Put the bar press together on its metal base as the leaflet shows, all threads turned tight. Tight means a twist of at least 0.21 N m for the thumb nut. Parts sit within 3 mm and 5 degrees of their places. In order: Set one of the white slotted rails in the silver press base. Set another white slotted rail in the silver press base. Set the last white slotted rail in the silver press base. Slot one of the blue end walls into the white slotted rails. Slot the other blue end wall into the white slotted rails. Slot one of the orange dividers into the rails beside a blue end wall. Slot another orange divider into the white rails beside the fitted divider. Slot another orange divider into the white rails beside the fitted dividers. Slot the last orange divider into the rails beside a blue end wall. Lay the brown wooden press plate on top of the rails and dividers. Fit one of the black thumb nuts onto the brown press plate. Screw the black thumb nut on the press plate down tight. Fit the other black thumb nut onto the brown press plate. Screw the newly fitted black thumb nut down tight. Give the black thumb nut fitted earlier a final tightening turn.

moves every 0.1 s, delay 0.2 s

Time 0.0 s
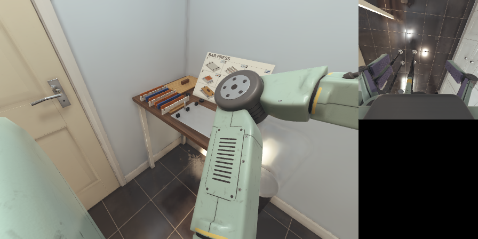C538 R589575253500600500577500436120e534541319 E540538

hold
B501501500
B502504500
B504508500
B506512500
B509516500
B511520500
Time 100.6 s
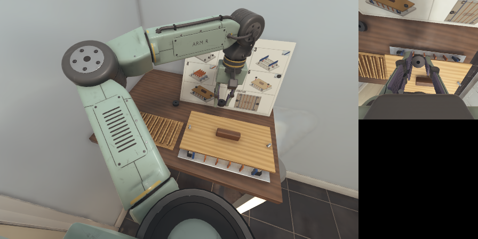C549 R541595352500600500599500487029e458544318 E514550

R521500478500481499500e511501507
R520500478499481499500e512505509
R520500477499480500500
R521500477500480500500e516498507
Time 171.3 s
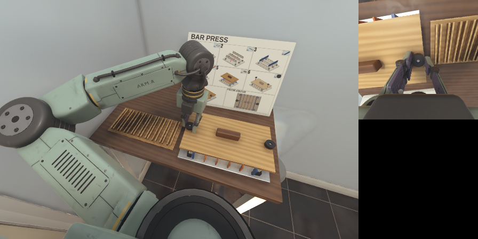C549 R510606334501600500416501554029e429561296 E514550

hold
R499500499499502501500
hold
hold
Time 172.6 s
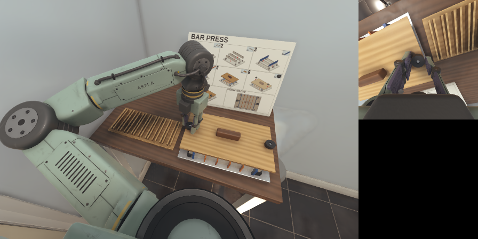C549 R509606334501600500422501563037e429562296 E514550

R500500500500479500500e500489496
R500500500500461500500
R500499500499451500500e501477492
R500499500500448500500
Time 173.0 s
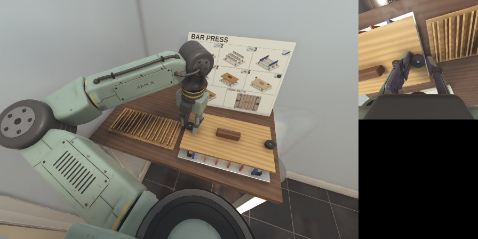C549 R509606334501600500408500540040e429559295 E514550

R500500500500448500500e502476491
R500500500500448500500
R500500500500448500500
R500500500500449500500e501494497
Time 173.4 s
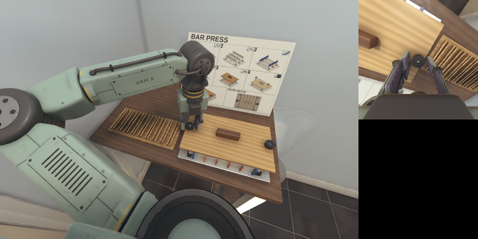C549 R510606334500600500406500467040e430550292 E514550

R500500500500449500500
R500500500500449500500e499501500
R500500500500449500500
R500500500500452500500e499506503
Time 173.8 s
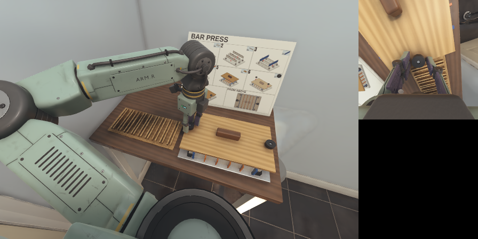C549 R509605334500600500453500412040e430547291 E514550

R499500500500469500500
R500500500e498508502
R500500500500498500500
hold
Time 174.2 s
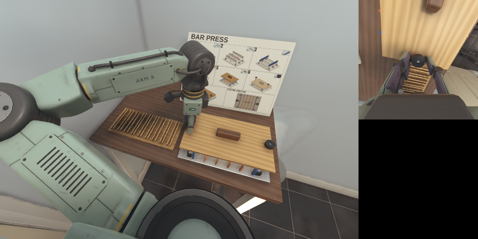C549 R509606334500600500496500400040e430548291 E514550

hold
R504484499500499500500
R510470497500496500505
R525473493500490500500e515485514
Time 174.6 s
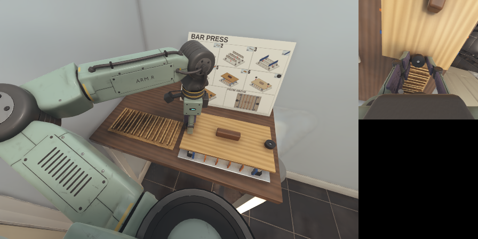C549 R510603334500600500497500400040e430548291 E514550

R539486489500484500500e523490527
R547496486500480500500e528496535
R548499485500480500500e531500537
R549500485500479500500e535504539
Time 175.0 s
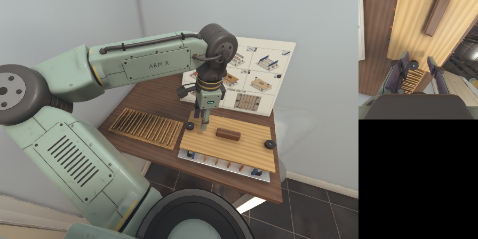C549 R524596330500600501517501401045e439543300 E514550

R549500486500479499500e538500535
R548500486500480499500e540501533
R547500486500480499500e542498529
R548500486499479499500e545502528
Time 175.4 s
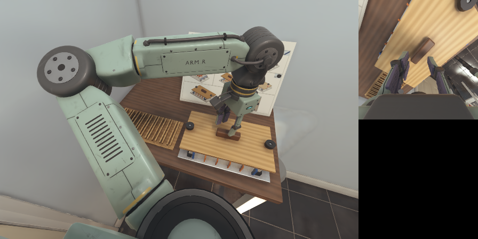C549 R544596324499600501545501411045e455543316 E514550

R549500486500479499500e546499524
R548500486500480499500e550506524
R546501486500480499500e548502518
R537507489500484499500e539508515
